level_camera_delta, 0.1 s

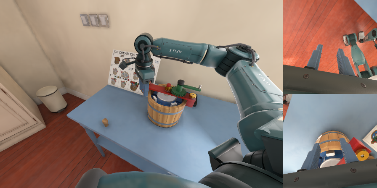R 11 293 390, 0 100 0, -33 0 94, 46. L -444 231 114, 0 100 0, 100 0 -5, 34. Base. Head -23 39. Camera 504, 0 63 78, 100 0 0

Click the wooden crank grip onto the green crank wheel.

R444535487500489500501 L500500500 B500500500 E500500
